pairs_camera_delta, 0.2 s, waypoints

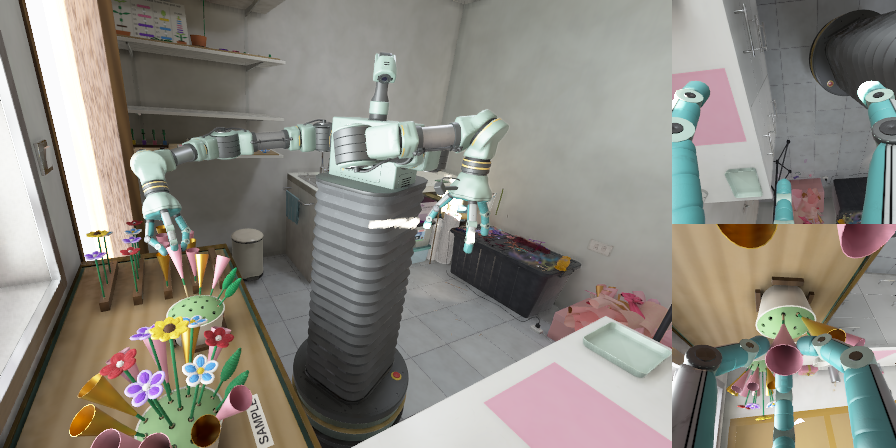R -432 63 826, 33 94 -8, 94 -33 5, 31, tips 0 -24 146, 20 11 146, -20 12 146. L 301 23 756, -8 93 36, -79 -28 55, 142, tips 0 82 147, 71 -41 147, -71 -41 147. Base. Camera 591, 8 -93 -36

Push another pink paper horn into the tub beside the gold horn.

R: position x=+5 y=+11 z=-1 grip=-16 thumb thumb_x=+0 thumb_y=+1 thumb_z=+0 index index_x=-2 index_y=-1 index_z=-1 middle middle_x=+3 middle_y=-1 middle_z=-1 | L: position x=+0 y=+0 z=+0 rotation rx=+0.0 ry=+0.0 rz=+0.1 | base forward=+0 left=+0 turn_left=+0.0
